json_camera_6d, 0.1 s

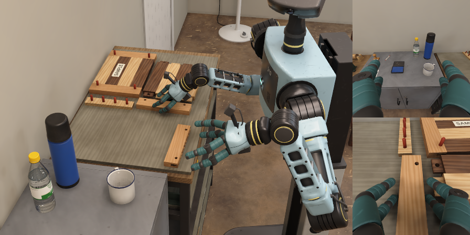R -63 -60 2037, -69 46 55, 22 -59 78, 57, tips 19 -37 131, 19 37 131, -19 36 131, -19 -36 131. L 54 68 1262, -91 21 36, 19 -56 80, 112, tips 19 66 131, 19 -66 131, -19 -66 131, -19 66 131. Base. Camera 1222, -1 -80 -60
{"right": {"position": [-0.063, -0.060, 2.037], "rotation": [-0.685, -0.661, -0.306, 0.223, -0.590, 0.776], "gripper": 0.057, "thumb": [0.019, -0.037, 0.131], "index": [0.019, 0.037, 0.131], "middle": [-0.019, 0.036, 0.131], "ring": [-0.019, -0.036, 0.131]}, "left": {"position": [0.054, 0.068, 1.262], "rotation": [-0.372, -0.800, -0.472, 0.194, -0.564, 0.803], "gripper": 0.112, "thumb": [0.019, 0.066, 0.131], "index": [0.019, -0.066, 0.131], "middle": [-0.019, -0.066, 0.131], "ring": [-0.019, 0.066, 0.131]}, "base": [0.000, 0.000, 0.000]}

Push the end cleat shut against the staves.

{"right": {"position": [-0.063, -0.061, 2.036], "rotation": [-0.686, -0.652, -0.324, 0.223, -0.611, 0.759], "gripper": 0.057, "thumb": [0.019, -0.037, 0.131], "index": [0.019, 0.037, 0.131], "middle": [-0.019, 0.036, 0.131], "ring": [-0.019, -0.036, 0.131]}, "left": {"position": [0.054, 0.067, 1.262], "rotation": [-0.372, -0.800, -0.471, 0.194, -0.563, 0.803], "gripper": 0.112, "thumb": [0.019, 0.066, 0.131], "index": [0.019, -0.066, 0.131], "middle": [-0.019, -0.066, 0.131], "ring": [-0.019, 0.066, 0.131]}, "base": [0.000, 0.000, -0.001]}
